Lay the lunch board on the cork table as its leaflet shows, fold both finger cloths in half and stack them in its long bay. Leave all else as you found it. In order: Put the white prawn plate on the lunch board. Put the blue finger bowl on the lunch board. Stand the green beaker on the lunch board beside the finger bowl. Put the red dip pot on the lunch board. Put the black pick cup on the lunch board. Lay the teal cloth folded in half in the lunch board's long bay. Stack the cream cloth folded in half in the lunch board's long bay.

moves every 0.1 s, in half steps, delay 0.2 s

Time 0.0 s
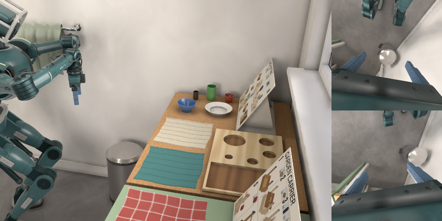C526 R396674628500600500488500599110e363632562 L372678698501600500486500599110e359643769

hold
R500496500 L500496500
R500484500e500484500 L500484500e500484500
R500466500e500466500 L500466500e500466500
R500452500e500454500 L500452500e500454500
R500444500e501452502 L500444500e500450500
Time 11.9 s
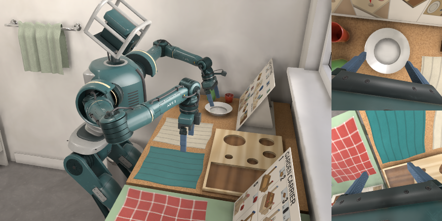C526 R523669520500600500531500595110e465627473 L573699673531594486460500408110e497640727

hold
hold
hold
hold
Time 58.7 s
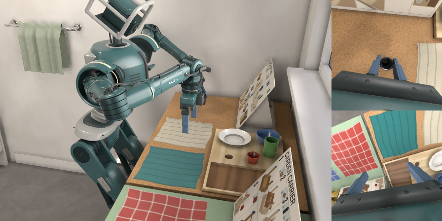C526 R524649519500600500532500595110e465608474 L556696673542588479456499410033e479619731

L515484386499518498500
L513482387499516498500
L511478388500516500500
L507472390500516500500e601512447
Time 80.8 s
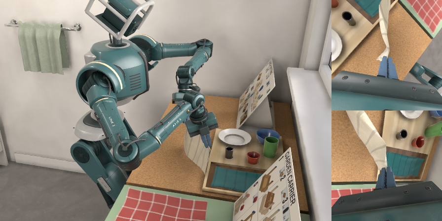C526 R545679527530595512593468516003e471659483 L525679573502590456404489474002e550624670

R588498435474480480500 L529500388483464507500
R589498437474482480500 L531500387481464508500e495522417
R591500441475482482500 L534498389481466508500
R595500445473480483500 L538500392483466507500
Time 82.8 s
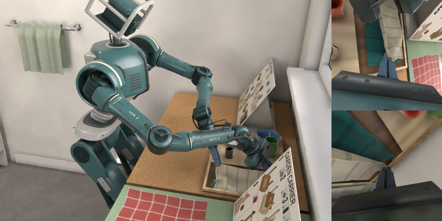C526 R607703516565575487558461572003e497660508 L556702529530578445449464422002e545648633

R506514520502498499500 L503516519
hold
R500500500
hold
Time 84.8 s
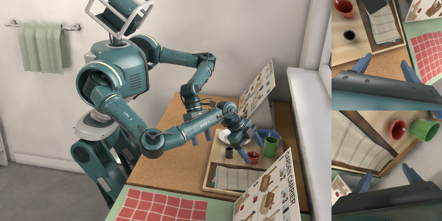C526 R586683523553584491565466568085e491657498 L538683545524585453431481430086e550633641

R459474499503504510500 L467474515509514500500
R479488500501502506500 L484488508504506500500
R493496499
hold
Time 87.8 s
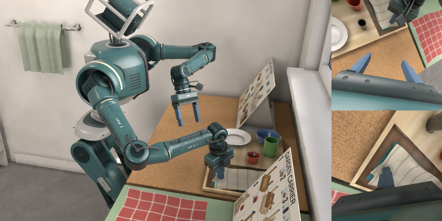C526 R557710521514599510580483558000e478665492 L528673563520588458422488438086e552624653

R502500512
hold
hold
hold
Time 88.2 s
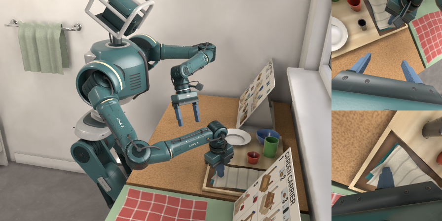C526 R557710524514599510580483558000e479665493 L528673563520588458422488438086e552624653

R500482500
R500464500496498497500
R499462498489492492500
R496476500480488488540
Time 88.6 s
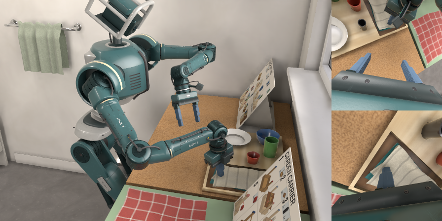C526 R557709525514599510580483558000e479665493 L528673563520588458422488438086e552624653

R494488501474486484540
R494494501473484483539
R494498501472482481500
R494500501472482481500
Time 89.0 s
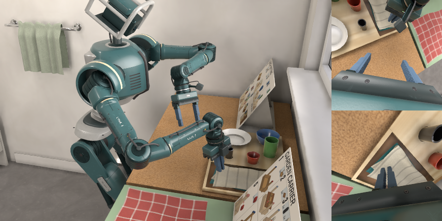C526 R556704525521598499574485566011e478663491 L528673563520588458422488438086e552624653

R495500503473484483500
R494500501474484484500
R496510500477488487500
R496520500484492491500
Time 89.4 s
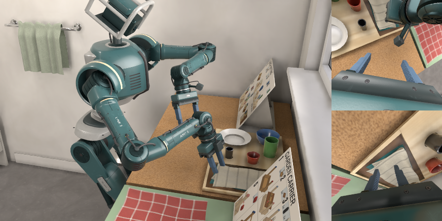C526 R555703525535592483563490577041e476664490 L528673563520588458422488438086e552624653

R498524501493496495500
R500522500
R500520500
R498518501
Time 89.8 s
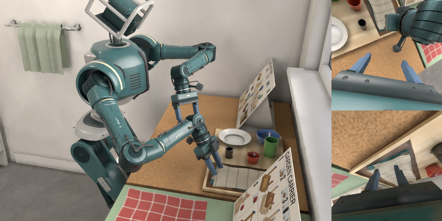C526 R554706525543587474558496582041e474665489 L528673563520588458422488438086e552624653

R501510502e501498497
hold
hold
hold
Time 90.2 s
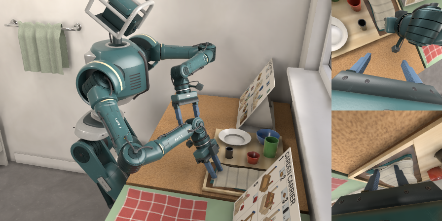C526 R554710525543586474558496582041e473666490 L528673563520588458422488438086e552624653

R499502498498496501500
R498502496498492501506
R498502496498490501500
R498502496500492500512
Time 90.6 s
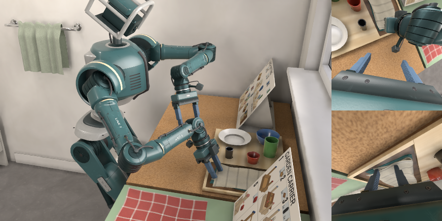C526 R554710525543586474556496583041e474665489 L528673563520588458422488438086e552624653

R500502496500492500500
R499502494500492500507
R499502494500494500500
R498502496500496500500
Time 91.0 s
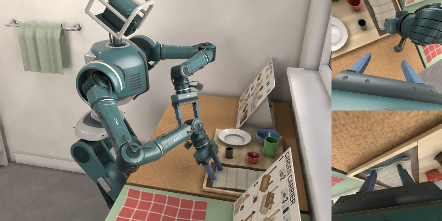C526 R554710524545586477551497586062e472665488 L528673563520588458422488438086e552624653

hold
hold
hold
R499502498498498501500
hold
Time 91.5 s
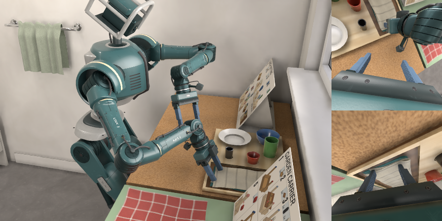C526 R554710523545586478549497587062e471664487 L528673563520588458422488438086e552624653

R500502500499498503500
R501502502499496503511
R501502502498494501500
R501502502500494500513
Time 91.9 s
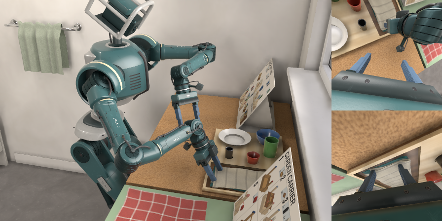C526 R554710523545587478547498588062e471664487 L528673563520588458422488438086e552624653

R500502500500496500500
R500502500500496500500
hold
hold
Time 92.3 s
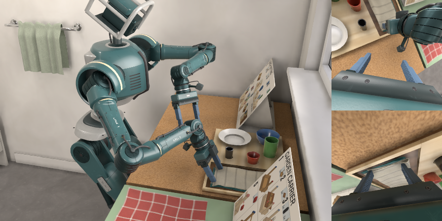C526 R554710524545587479544499590078e471664487 L528673563520588458422488438086e552624653

R500480500
R503458501502500499512
R511434499504504498500
R520422496509510500500
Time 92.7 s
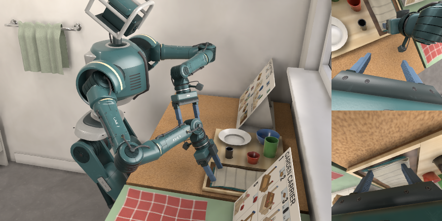C526 R554707523545587479543499590079e471663486 L528673563520588458422488438086e552624653

R537416494517518498500e533470503
R549420490523526497500
R554422487523530497500
R550430492523526497500
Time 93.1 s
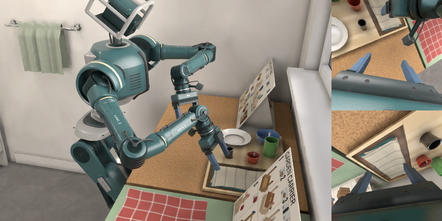C526 R559691523545588483551490585090e475658486 L528673563520588458422488438086e552624653

R541442492519520497500
R528462494512514498500
R514480497506508499500
hold
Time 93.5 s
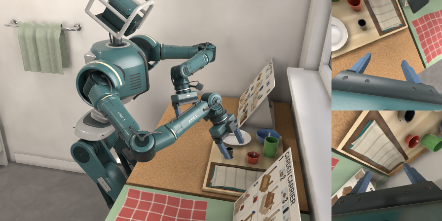C526 R568678521544589489565477573090e483654489 L528673563520588458422488438086e552624653

hold
R502500499
hold
hold
hold
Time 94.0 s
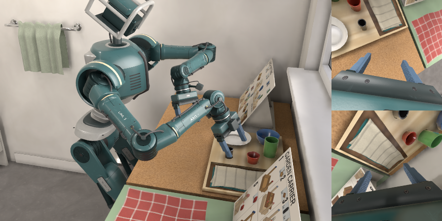C526 R570676521544589489566476571090e484653489 L528673563520588458422488438086e552624653

hold
hold
hold
hold
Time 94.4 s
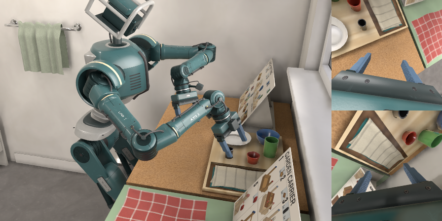C526 R570676521544589489566476571090e485653489 L528673563520588458422488438086e552624653

hold
hold
hold
hold
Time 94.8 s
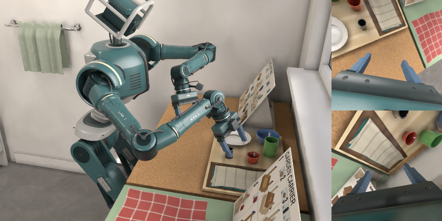C526 R570676521544589489566476571090e485653489 L528673563520588458422488438086e552624653

done
